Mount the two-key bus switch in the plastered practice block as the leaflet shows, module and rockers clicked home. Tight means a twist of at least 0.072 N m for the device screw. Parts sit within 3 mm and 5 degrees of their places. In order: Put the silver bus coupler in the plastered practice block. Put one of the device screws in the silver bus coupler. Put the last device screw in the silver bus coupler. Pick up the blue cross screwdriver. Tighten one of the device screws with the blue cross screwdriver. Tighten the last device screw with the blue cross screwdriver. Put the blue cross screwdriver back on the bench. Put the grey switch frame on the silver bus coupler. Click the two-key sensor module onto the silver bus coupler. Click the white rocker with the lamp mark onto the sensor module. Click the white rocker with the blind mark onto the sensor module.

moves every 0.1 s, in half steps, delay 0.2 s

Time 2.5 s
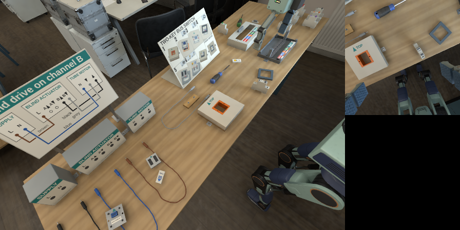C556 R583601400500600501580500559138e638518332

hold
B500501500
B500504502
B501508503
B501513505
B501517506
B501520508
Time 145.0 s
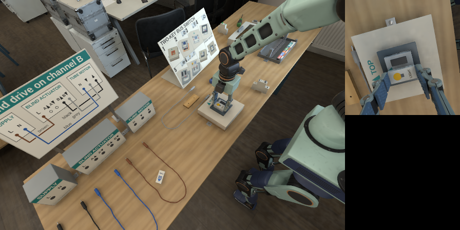C556 R540663372499600500574500433053e573529323

hold
hold
R500498500501500498519
hold
hold
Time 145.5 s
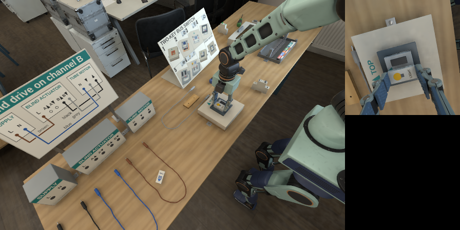C556 R540663372499600500574500433053e574529323

hold
hold
hold
hold
hold
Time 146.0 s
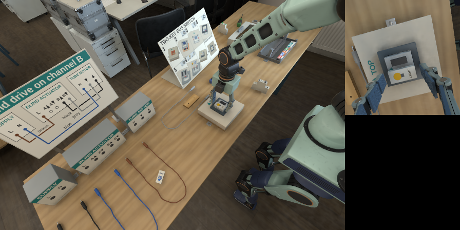C556 R540663372500600500574500433072e574529322

R498472499
R490446490500494500504
R466452463498474499500
R437474437498452499500
R420492421500442500500
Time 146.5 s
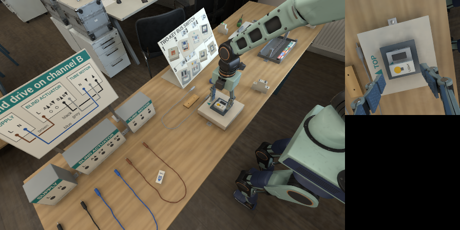C556 R538655371499600500577501436077e577526321

R419500418500440500500
R418500417500438500500e476514473
R416500416499438502500e473516473
R418502417499438502500
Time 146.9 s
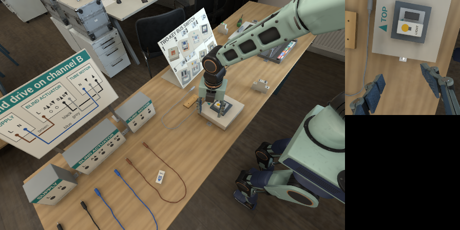C556 R521653353500600500597500475076e577527315

R418500417499438502500
R418500417499440502500
R419500418499440502500
R417500418499438502500
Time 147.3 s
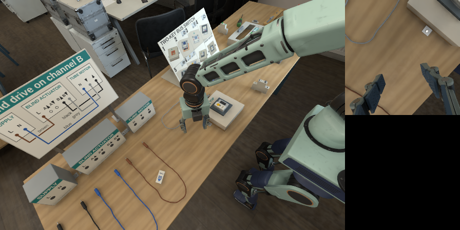C556 R503653334500600500597500523077e570531310

R417500418499438502500
R418502417499438502500
R418502417499438502500
R418502417499440502500
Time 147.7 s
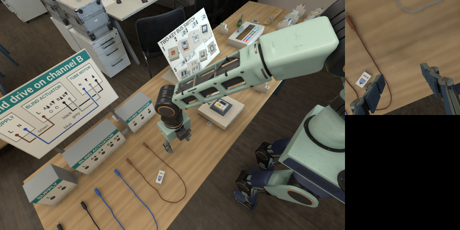C556 R486653315500600500576500565076e562538306

R420508421499442502500e451564479
R434540435499450502500
R453572453499464502500
R475578477499482502500
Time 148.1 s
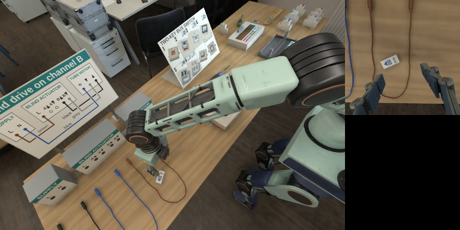C556 R470653299501600500544500590077e551551302

R492564494
R500536500
hold
hold
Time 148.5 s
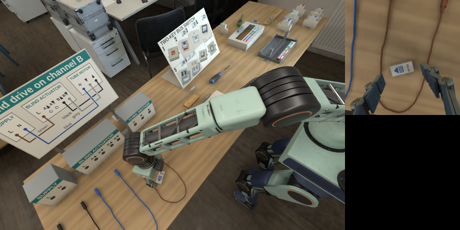C556 R464669292501600500528499596077e543564299

hold
R501518498499502502500
R502536497
R501538498500502500500
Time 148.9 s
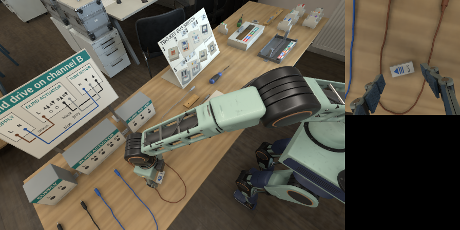C556 R464670292500600500528500596076e543564299

R500526500
R500518500
R500512500
R500508500
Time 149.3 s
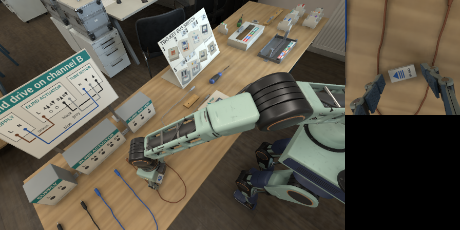C556 R464677292500600500529500596077e542567299

R500502500
hold
R500500500500500500470
R500500500
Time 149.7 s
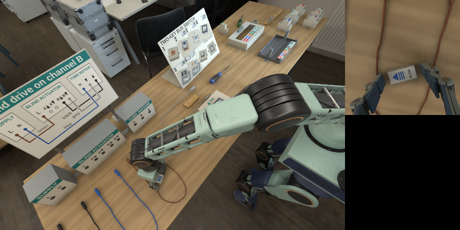C556 R464679292500600499529501596077e542568299

hold
hold
hold
hold
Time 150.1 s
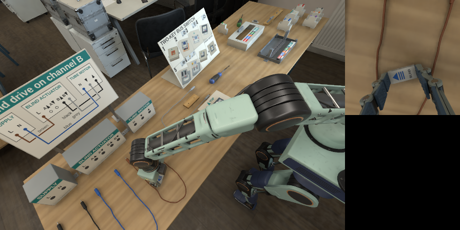C556 R464679292500600499529501596054e542568299

R500500500500500500492
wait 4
R500466500
R502430501
R507402508500506500500
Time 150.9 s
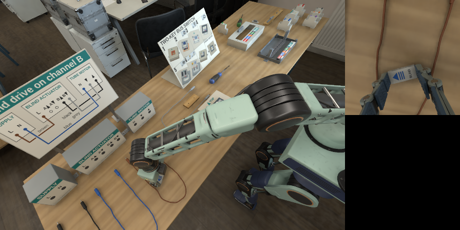C556 R464679292500600499529501596053e542568299

R518394519501514498500
R545420546501532498500
R571456572500550500500
R582484586498558499500
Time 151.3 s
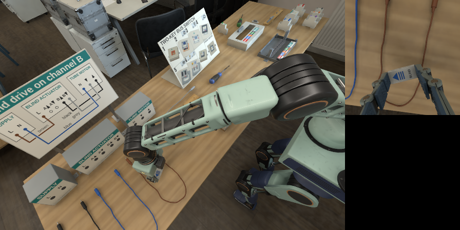C556 R466660294499600500534501594053e547556300

R589496591500562497500e550446514
R587504590500562497500
R587504587501562498500
R587502590501560498500
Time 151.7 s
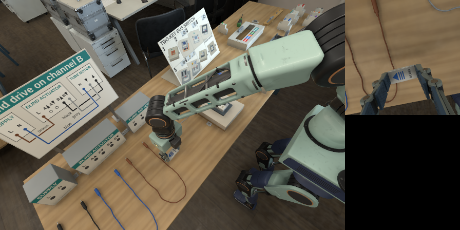C556 R483654312499600499570501572053e559541305

R586502588501560498500
R586502588500560497500
R586502588500562497500
R587504590501562498500
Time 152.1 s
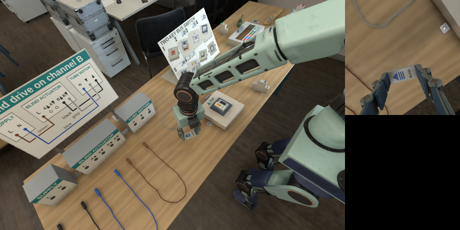C556 R502655332499600499595502532053e569532310

R587504590501562498500
R586502588501560498500e516490518
R586502588500560497500
R582504583500558497500
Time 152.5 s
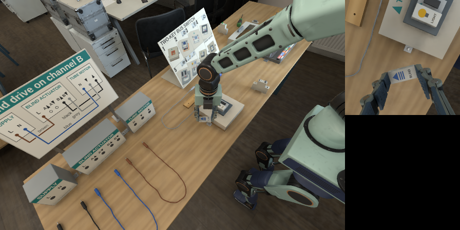C556 R518656350499600499600501491053e576528316

R577504579501554498500
R561502561501544498500
R542500541501530498500
R523500523501516498500
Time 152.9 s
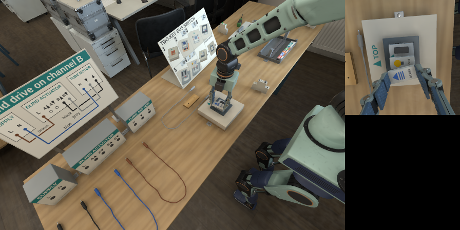C556 R538656372499600499582500443053e578526322

hold
R500500500501500498500
hold
hold
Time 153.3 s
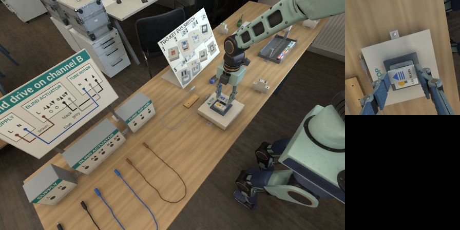C556 R544656378499600499573500432053e578526324

hold
R500518500
R502532501
R502532501
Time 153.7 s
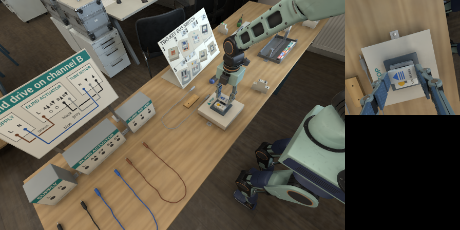C556 R544656378500600500573500432053e578526323

R500524500
R500520500
R500520500
R500528500
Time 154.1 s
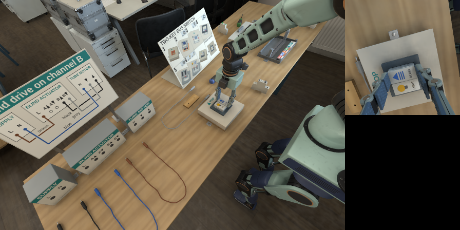C556 R544663378500600499574500432053e574529325

R500534500
R500536500
hold
hold
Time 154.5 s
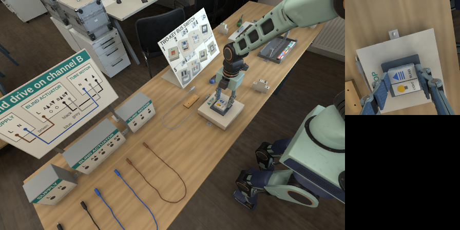C556 R544663378499600500573501432053e573529326

R500526500
R500516500
R500508500
R502502501
R502500501
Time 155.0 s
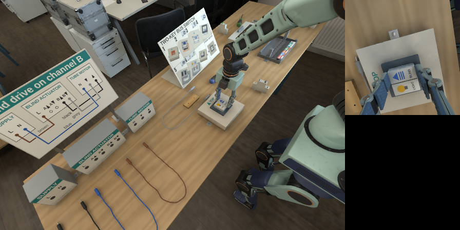C556 R544663378499600500573500432053e574529326

hold
hold
R499500502500500500519
R499502502
hold
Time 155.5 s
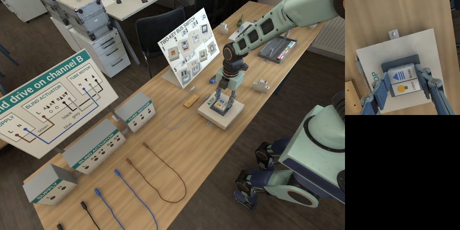C556 R544663378499600500573500432053e574529326

hold
hold
hold
hold
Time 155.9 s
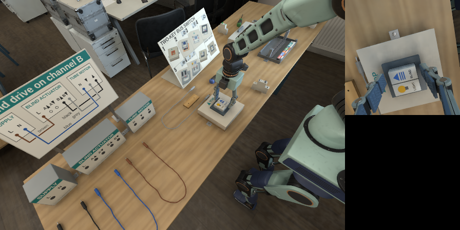C556 R544663378499600500573500432072e574529326

hold
R500476500500500500528
R500450500
R501430498
R500422500
R500418500
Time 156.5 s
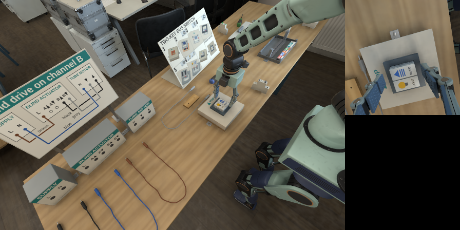C556 R544658378499600500573501432080e578527324

R500422500
R500434500
R500450500
R500474500
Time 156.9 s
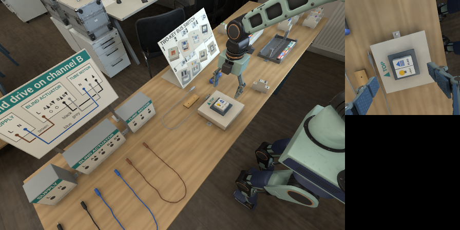C556 R544640378499600500573501432101e590521321

hold
hold
hold
R500500500
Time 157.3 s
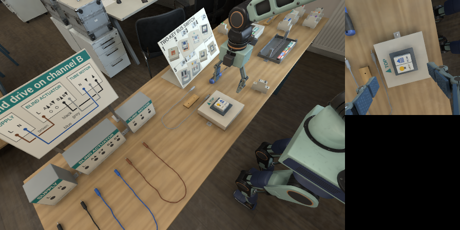C556 R544633378499600500573501432101e595519320

hold
hold
hold
hold
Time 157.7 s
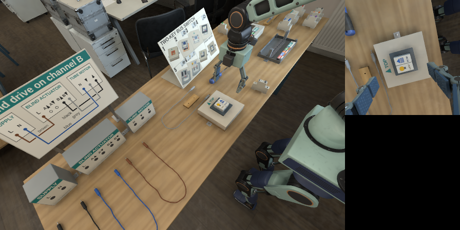C556 R544633378499600500573500432101e594519320

hold
hold
hold
hold
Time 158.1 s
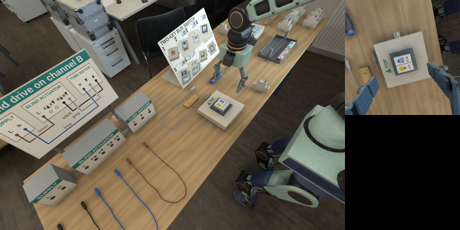C556 R544633378499600500573500432100e594519320

done
